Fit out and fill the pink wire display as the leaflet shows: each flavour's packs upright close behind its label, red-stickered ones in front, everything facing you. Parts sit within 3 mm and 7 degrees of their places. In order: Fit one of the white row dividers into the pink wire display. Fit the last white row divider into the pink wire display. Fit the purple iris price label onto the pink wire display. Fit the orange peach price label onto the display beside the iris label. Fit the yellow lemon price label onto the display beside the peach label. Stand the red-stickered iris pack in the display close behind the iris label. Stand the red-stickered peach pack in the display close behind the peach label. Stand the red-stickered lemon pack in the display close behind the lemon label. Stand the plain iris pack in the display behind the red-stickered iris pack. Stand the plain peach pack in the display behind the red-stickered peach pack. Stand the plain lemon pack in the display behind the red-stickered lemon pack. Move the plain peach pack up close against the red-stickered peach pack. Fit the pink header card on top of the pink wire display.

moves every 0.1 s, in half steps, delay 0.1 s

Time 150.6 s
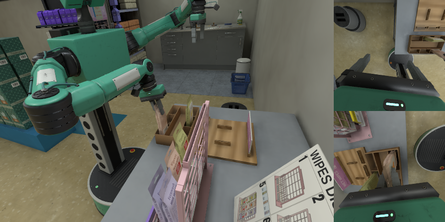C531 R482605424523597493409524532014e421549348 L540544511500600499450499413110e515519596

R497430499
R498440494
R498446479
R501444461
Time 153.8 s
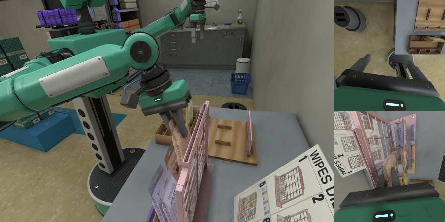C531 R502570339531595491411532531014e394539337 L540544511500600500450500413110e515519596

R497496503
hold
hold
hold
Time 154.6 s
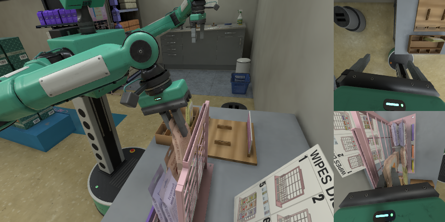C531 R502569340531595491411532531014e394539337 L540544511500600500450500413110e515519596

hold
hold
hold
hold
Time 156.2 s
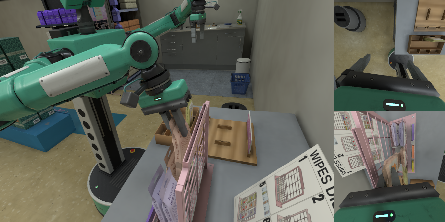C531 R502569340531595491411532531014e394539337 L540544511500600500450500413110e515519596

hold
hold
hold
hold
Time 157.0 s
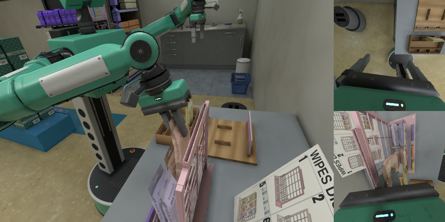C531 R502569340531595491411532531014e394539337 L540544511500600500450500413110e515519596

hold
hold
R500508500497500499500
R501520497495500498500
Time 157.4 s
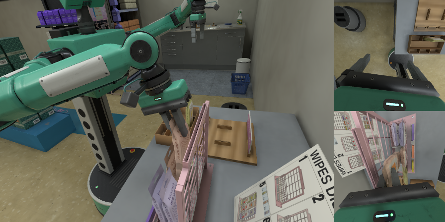C531 R502569340531595490411533531014e394539337 L540544511500600500450500413110e515519596

R503542497494500496500e497508499
R503562497494500496500e495518498
R501578497
R498586501
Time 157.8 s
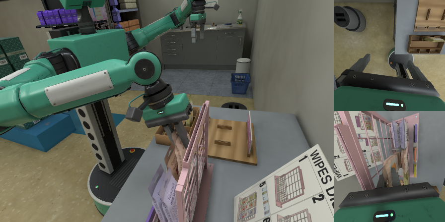C531 R503580339533593486412536530014e392541337 L540544511500600499450499413110e515519596

R497576503498500501500
R499556503
R499538503
R498524501
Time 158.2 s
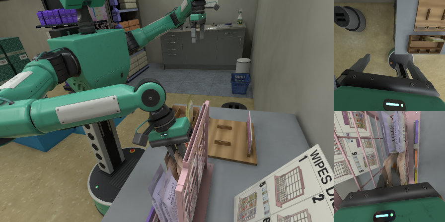C531 R504596339533593486411536530014e392547337 L540544511500600500450500413110e515519596

R496512502
hold
hold
hold
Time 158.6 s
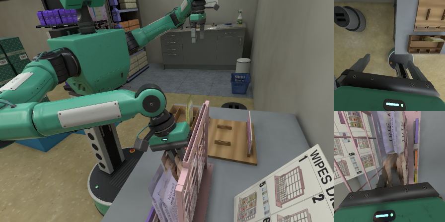C531 R503598339533593486411536530014e392549337 L540544511500600500450500413110e515519596

R498496501500500500512
hold
hold
hold
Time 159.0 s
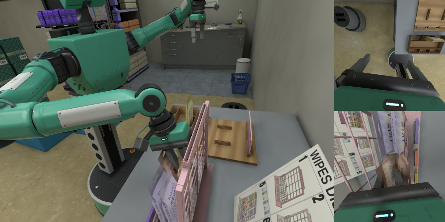C531 R503598339533593486411535530026e392549337 L540544511500600500450500413110e515519596

hold
hold
R498488501
R498478501
R498466501
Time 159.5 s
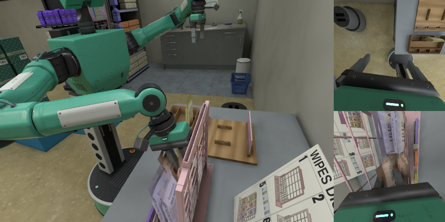C531 R503597339533593486411535530026e392548337 L540544511500600500450500413110e515519596

R498460501500500500506
R498448501
R497442503500500500508
R496448511
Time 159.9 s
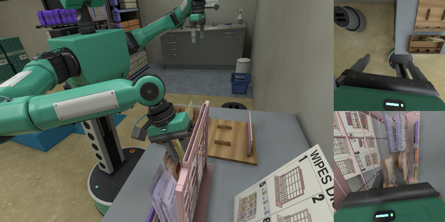C531 R504589339533593486411535530032e392546337 L540544511500600500450500413110e515519596

R494460522500500500507
R492468547501500502500
R491472571503500507500
R494478592506500513500e537478510
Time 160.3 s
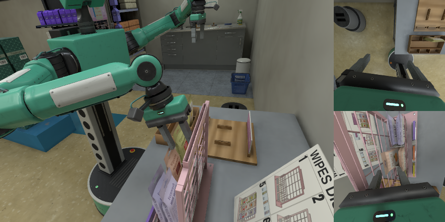C531 R503580344532594486411535530046e393542337 L540544511500600500450500413110e515519596

R497486606508500518500
R502492610509502520500
R506498611509502522503
R509502607509500522500
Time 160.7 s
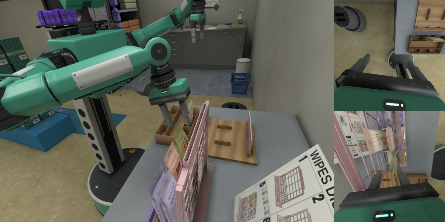C531 R502577365520597491408522532046e403538340 L540544511500600500451500413110e515519596

R513506606511500519500
R515508607511500519500
R517510606509500520500
R518512603509500520500
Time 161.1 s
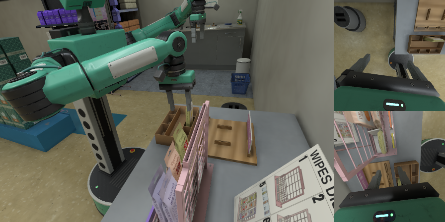C531 R505578389505600498406505533049e420537347 L540544511500600500450500413110e515519596

R521514604509500520500
R521514604509500522500
R520512602509500520500e577498567
R522512602510500518500e569482569
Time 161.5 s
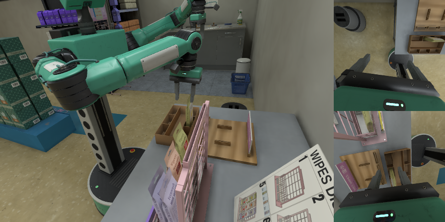C531 R510581411488599504406488533049e437539359 L540544511500600500450500413110e515519596

R522510597509502516500e562486569
R518510584505500511500e554496564
R513508566502500506500e538506549
R505508537
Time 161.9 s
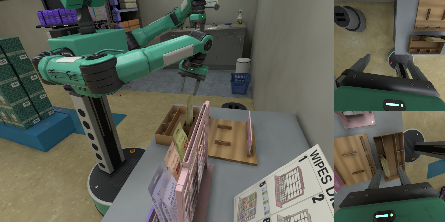C531 R515584432476597509409475532049e451536373 L540544511500600499450499413110e515519596

R498512516
hold
hold
hold
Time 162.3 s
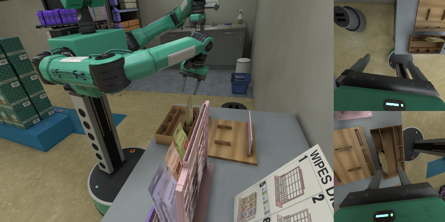C531 R516586437475597509409474532049e453537376 L540544511500600499450499413110e515519596

hold
hold
hold
R497500497
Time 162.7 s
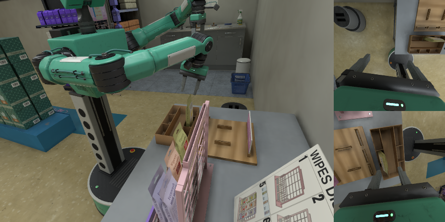C531 R516586437476597509409474532049e453537376 L540544511500600499451499413110e515519596

R497500497
hold
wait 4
R497508499
R497522499
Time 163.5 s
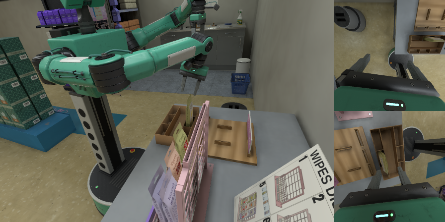C531 R516586437476597509409474532049e453537376 L540544511500600499450499413110e515519596

R497544499
R500560500
R498568501
R497566499499498498500
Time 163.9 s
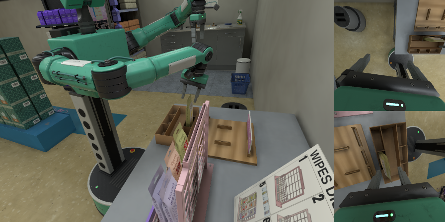C531 R516597437476596509409474532049e453542376 L540544511500600499450499413110e515519596

R496550500
R497530499
R496514500
hold
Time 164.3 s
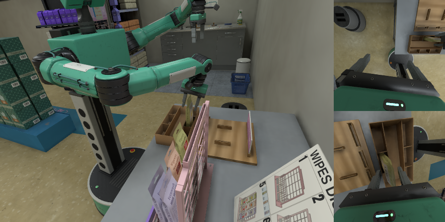C531 R516607437476597509409474531049e453548376 L540544511500600499450499413110e515519596

hold
R497496499500500500464
hold
hold
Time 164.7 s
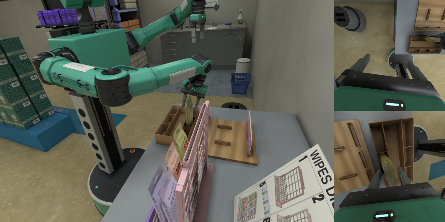C531 R516607437476597509409474531037e453548376 L540544511500600499450499413110e515519596

hold
hold
hold
hold
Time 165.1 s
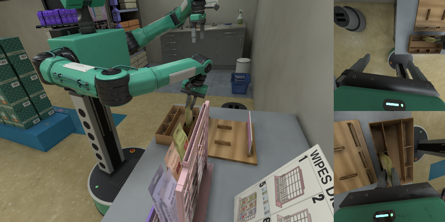C531 R516607437476597509409474531014e453548376 L540544511500600499450499413110e515519596

hold
R497486499
R497468499
R498440501
R498416501502502499500
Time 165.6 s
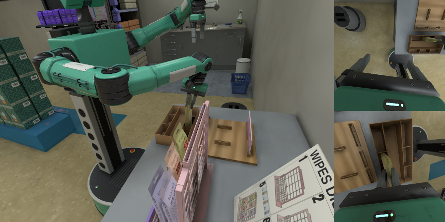C531 R516604437476597509409474531014e453547376 L540544511500600499450499413110e515519596

R497402499502510499500
R495406493500520500500
R494422487500534500500
R494440481501546502500
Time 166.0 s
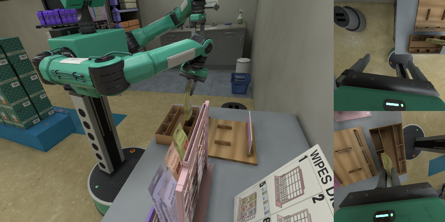C531 R516588437477597511410474536014e452537375 L540544511500600499450499413110e515519596

R493456475501552502500
R494464470500556500500
R492472466502556499500
R491476463503554501500e465488465
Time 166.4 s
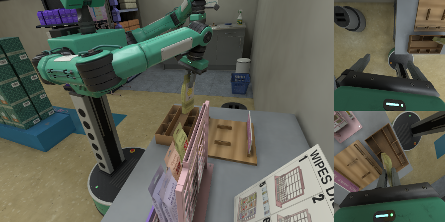C531 R515575432482597519431474568014e447533370 L540544511500600499450499413110e515519596

R490480461503554501500e463486466
R490482461500554500500
R492482460500556500500
R493482459502554499500
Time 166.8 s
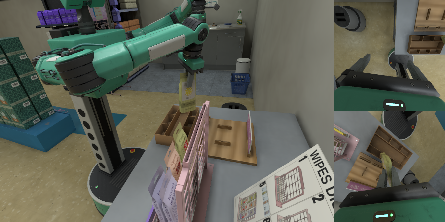C531 R514572425489596525460472587014e439530362 L540544511500600499451499413110e515519596

R493484457502554499500
R492486456502556499500
R492486456502556499500
R492486456502554499500
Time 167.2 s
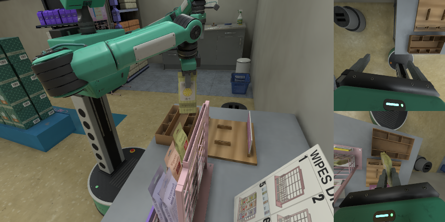C531 R513568415501596528503472596014e430528355 L540544511500600499450499413110e515519596

R492484456502554499500
R494484455502556499500
R494486455502556499500
R494486455502554499500
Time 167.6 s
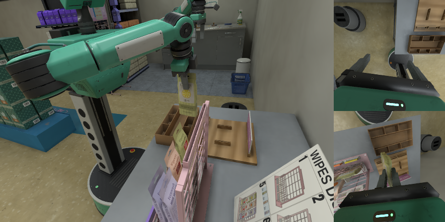C531 R512565405513596526541471586014e421526350 L540544511500600499450499413110e515519596

R495486452502554499500e468482487
R493486453500554500500
R494486455499554498500
R496486454501554497500
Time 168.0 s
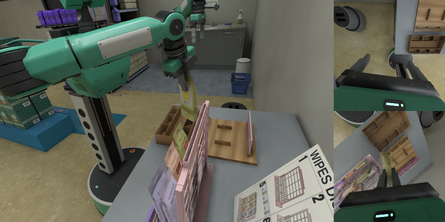C531 R512563395522595520572470562014e414522346 L540544511500600499450499413110e515519596

R495486452501556497500
R494488450502556499500
R494488450501556497500
R495488452499554498500
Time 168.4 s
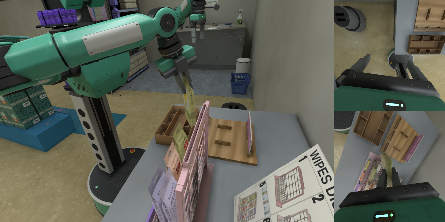C531 R511560385529595510591469528014e408520345 L540544511500600499450499413110e515519596

R495488452499554498500
R495488448499554498500e490480502
R494490441499550498500
R496490439501544497500
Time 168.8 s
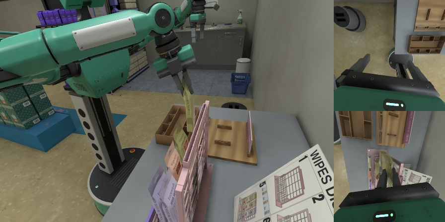C531 R511559374532595497594468490014e405517344 L540544511500600499450499413110e515519596

R494500446502528499500
R496512460500512500500
R498534479498504501500
R498552494
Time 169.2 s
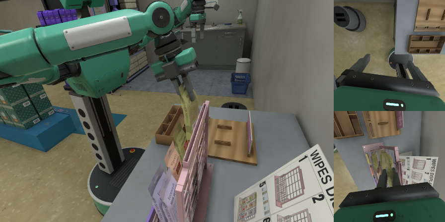C531 R510559363531595491590468469014e403516344 L540544511500600500450500413110e515519596

R498550501
R498534501
R496516502
hold
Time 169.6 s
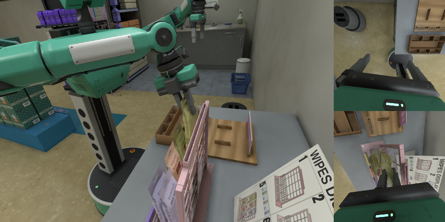C531 R510568362530595490589468469014e403521342 L540544511500600500450499413110e515519596

hold
hold
R498498501
hold
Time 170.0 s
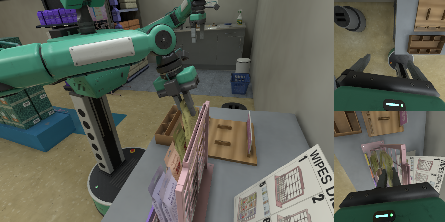C531 R510570362530595490589468469014e402521342 L540544511500600499450499413110e515519596

hold
R499498503
hold
hold
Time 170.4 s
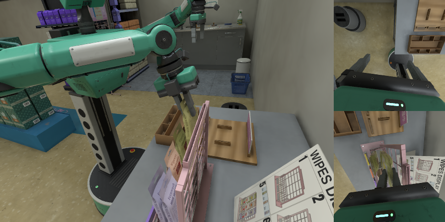C531 R510570362530595490589468469014e403521342 L540544511500600499450500413110e515519596

hold
hold
hold
hold
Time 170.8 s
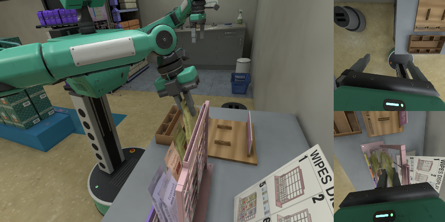C531 R510570362530595490589468469014e403521342 L540544511500600499450499413110e515519596

hold
hold
hold
hold
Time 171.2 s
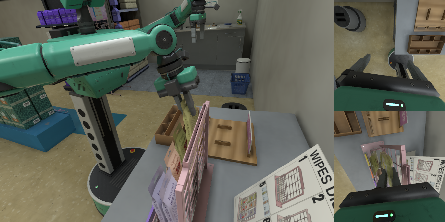C531 R510570362530595490589468469014e403521342 L540544511500600499450499413110e515519596

hold
hold
hold
hold
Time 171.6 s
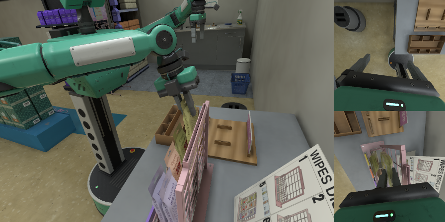C531 R510570362530595490589468469014e403521342 L540544511500600500450500413110e515519596

hold
hold
hold
hold
